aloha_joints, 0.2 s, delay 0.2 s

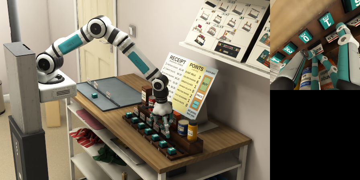R joints 47 49 86 7 41 -50, 502 -444 81, 11 0 -99, 99 -4 11, 2, tips 0 -6 146, 89 -29 145, 6 8 147, -6 8 147, -89 -29 145. Torso joints 779. Base. Camera -550 -1974 1003, 46 81 -36, 87 -50 0
[0.821, 0.850, 1.506, 0.126, 0.709, -0.868, 0.01, 0.000, -0.006, 0.146, 0.089, -0.029, 0.145, 0.006, 0.008, 0.147, -0.006, 0.008, 0.147, -0.089, -0.029, 0.145, 0.779, 0.000, 0.000, 0.000]

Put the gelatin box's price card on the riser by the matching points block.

[0.814, 0.856, 1.510, 0.092, 0.699, -0.829, 0.00, 0.000, 0.002, 0.142, 0.089, -0.029, 0.145, -0.001, 0.001, 0.141, 0.000, 0.000, 0.142, -0.090, -0.029, 0.145, 0.779, 0.000, 0.000, 0.000]
